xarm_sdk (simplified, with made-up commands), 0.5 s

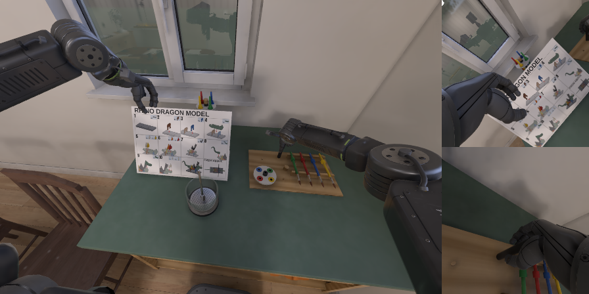R 705 -202 872, 0 0 -100, 93 -37 0, 21, tips 13 22 104, 20 57 105, 6 55 105, -9 34 56, -18 33 50. L 535 291 1150, 0 0 -100, -98 17 0, 26, tips 13 -20 104, 20 -59 105, 5 -58 105, -8 -34 56, -18 -33 50. Base. Camera 136 12 1396, 71 10 -69, 14 -99 0
right.set_servo_cartesian([704.8, -202.2, 872.4, -179.8, -0.2, 68.4])
right.set_gripper_position(218)
right.move_thumb(12.9, 22.4, 104.4)
right.move_index(19.9, 56.6, 105.0)
right.move_middle(5.6, 54.7, 105.0)
right.move_ring(-8.5, 33.6, 55.7)
right.move_little(-17.8, 32.9, 50.0)
left.set_servo_cartesian([534.5, 290.5, 1150.5, 179.9, 0.1, -100.0])
left.set_gripper_position(273)
left.move_thumb(12.8, -20.2, 104.5)
left.move_index(19.6, -58.9, 105.5)
left.move_middle(5.4, -58.4, 105.3)
left.move_ring(-8.3, -34.1, 55.6)
left.move_little(-18.1, -32.6, 50.3)
base.move(0.0, 0.0, 0.0)

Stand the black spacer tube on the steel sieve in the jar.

right.set_servo_cartesian([704.8, -202.1, 869.7, -179.8, -0.1, 68.4])
right.set_gripper_position(108)
right.move_thumb(12.0, 25.9, 104.5)
right.move_index(19.9, 49.0, 105.0)
right.move_middle(5.6, 52.2, 105.2)
right.move_ring(-8.6, 33.5, 55.7)
right.move_little(-18.3, 32.7, 49.1)
left.set_servo_cartesian([534.5, 290.6, 1150.5, 179.9, 0.1, -100.0])
left.move_thumb(12.8, -19.5, 104.6)
left.move_index(19.6, -58.3, 105.5)
left.move_middle(5.4, -58.0, 104.8)
left.move_ring(-8.3, -34.4, 55.7)
left.move_little(-17.7, -32.6, 49.5)
